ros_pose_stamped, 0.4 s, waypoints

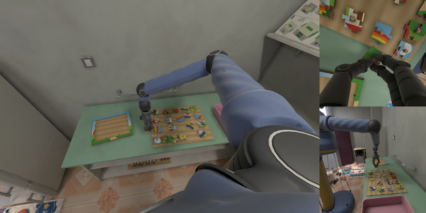R 678 -261 79, 1 0 -100, -100 5 -1, 0, tips 0 -11 176, 15 13 178, -15 2 176. Base. Head -31 45. Camera 127 -49 901, 60 -36 -71, -51 -86 0
pose: {position: {x: 0.6781, y: -0.2608, z: 0.0792}, orientation: {x: -0.691, y: 0.723, z: -0.003, w: 0.003}}
gripper: {position: 0.0000}
thumb: {thumb_x: 0.0000, thumb_y: -0.0112, thumb_z: 0.1757}
index: {index_x: 0.0152, index_y: 0.0133, index_z: 0.1783}
middle: {middle_x: -0.0152, middle_y: 0.0023, middle_z: 0.1762}
base: {forward: 0.0000, left: 0.0000, turn_left: 0.000}
head: {pan: -0.537, tilt: 0.786}

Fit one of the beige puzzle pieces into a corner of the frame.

pose: {position: {x: 0.7426, y: -0.1730, z: 0.0796}, orientation: {x: -0.455, y: 0.891, z: -0.005, w: 0.004}}
thumb: {thumb_x: 0.0000, thumb_y: -0.0040, thumb_z: 0.1728}
index: {index_x: 0.0152, index_y: 0.0044, index_z: 0.1752}
middle: {middle_x: -0.0152, middle_y: 0.0003, middle_z: 0.1754}
base: {forward: 0.0000, left: 0.0002, turn_left: 0.000}
